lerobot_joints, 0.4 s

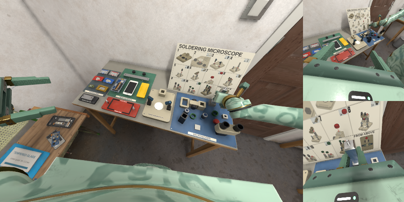R joints 87 63 -117 113 17 -66 -54, 560 -350 869, 83 -15 -54, -18 -98 0, 22. L joints -27 39 68 141 -89 92 -68, 301 330 1097, 60 -70 -38, -78 -62 -10, 110. Torso joints 305. Base. Camera 151 7 1329, 56 6 -82, 11 -99 0
{"right_j1.pos": 87.4, "right_j2.pos": 62.8, "right_j3.pos": -117.1, "right_j4.pos": 112.6, "right_j5.pos": 16.8, "right_j6.pos": -65.7, "right_j7.pos": -53.6, "right_grip.pos": 20, "left_j1.pos": -26.8, "left_j2.pos": 38.9, "left_j3.pos": 67.8, "left_j4.pos": 141.0, "left_j5.pos": -88.8, "left_j6.pos": 91.5, "left_j7.pos": -67.7, "left_grip.pos": 100, "t1.pos": 305.1, "forward.pos": 0.0, "left.pos": 0.0, "turn_left.pos": 0.0}

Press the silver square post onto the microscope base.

{"right_j1.pos": 90.5, "right_j2.pos": 56.1, "right_j3.pos": -114.7, "right_j4.pos": 117.1, "right_j5.pos": 28.1, "right_j6.pos": -77.9, "right_j7.pos": -52.1, "right_grip.pos": 0, "left_j1.pos": -26.9, "left_j2.pos": 38.8, "left_j3.pos": 67.7, "left_j4.pos": 140.9, "left_j5.pos": -88.8, "left_j6.pos": 91.5, "left_j7.pos": -67.8, "left_grip.pos": 100, "t1.pos": 305.6, "forward.pos": 0.0, "left.pos": 0.0, "turn_left.pos": 0.0}
